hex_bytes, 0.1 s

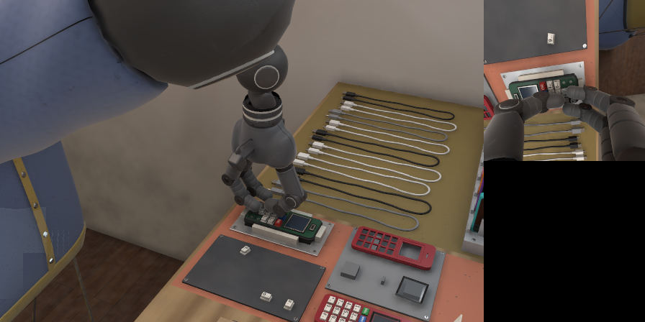R 46 549 759, 6 99 8, -79 0 61, 0, tips 0 -11 159, 15 12 161, -15 8 159. Camera 573, 0 52 86, 100 -1 0

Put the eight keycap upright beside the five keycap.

806808804800800800FFF800800800800800800800800800
